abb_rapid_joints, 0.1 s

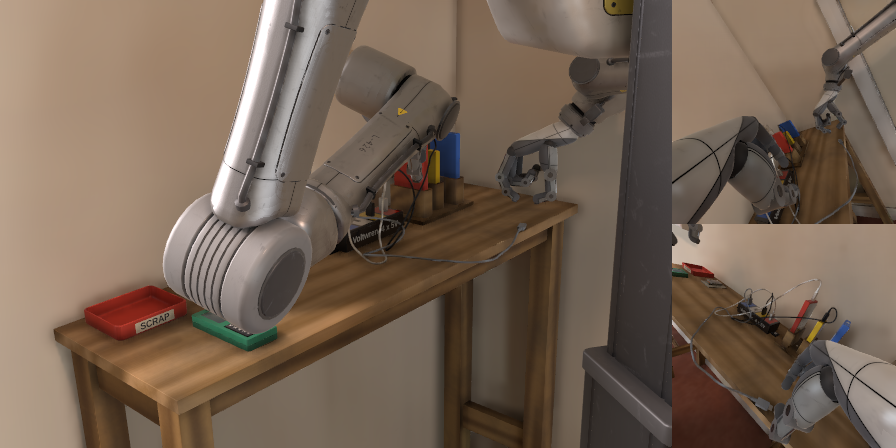R joints 35 37 -46 81 75 -49 -21, 643 -163 45, -14 17 -98, 61 79 5, 12, tips 16 30 122, 19 68 124, 7 48 80, -11 44 71. L joints -3 24 -41 129 -7 -53 31, 483 81 172, 33 -24 -91, -84 36 -41, 15, tips 15 -28 134, 17 -71 135, 7 -47 79, -10 -43 71. Torso joints 835. Base. Camera -574 415 449, 93 -18 -31, -20 -98 -4
T_ROB_R: MoveAbsJ [34.6,36.7,-45.9,81.3,75.4,-48.9,-21.2], vmax, fine, tool0;
T_ROB_R: g_MoveTo 11.6;
T_ROB_R: Set_thumb [16.3,30.0,122.1];
T_ROB_R: Set_index [18.5,68.0,124.0];
T_ROB_R: Set_middle [6.6,47.5,79.7];
T_ROB_R: Set_ring [-10.6,43.6,71.0];
T_ROB_L: MoveAbsJ [-3.1,23.9,-41.0,129.3,-6.6,-52.8,30.7], vmax, fine, tool0;
T_ROB_L: g_MoveTo 15.3;
T_ROB_L: Set_thumb [14.8,-27.5,133.7];
T_ROB_L: Set_index [17.0,-70.7,135.0];
T_ROB_L: Set_middle [6.6,-47.3,79.1];
T_ROB_L: Set_ring [-10.4,-43.3,70.7];
Set_torso [835.3];
Set_base [0.0,0.0,0.0];

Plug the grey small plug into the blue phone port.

T_ROB_R: g_MoveTo 8.9;
T_ROB_R: Set_thumb [16.3,33.5,121.6];
T_ROB_R: Set_index [18.5,64.2,122.9];
T_ROB_R: Set_middle [6.8,47.8,79.3];
T_ROB_R: Set_ring [-10.6,43.9,70.5];
T_ROB_L: MoveAbsJ [-0.5,24.0,-43.2,124.3,-7.0,-43.9,27.0], vmax, fine, tool0;
T_ROB_L: g_MoveTo 9.5;
T_ROB_L: Set_thumb [14.8,-30.9,133.2];
T_ROB_L: Set_index [16.9,-69.6,134.5];
T_ROB_L: Set_middle [6.6,-47.4,80.3];
T_ROB_L: Set_ring [-10.3,-43.4,70.3];
Set_base [0.1,0.0,0.0];
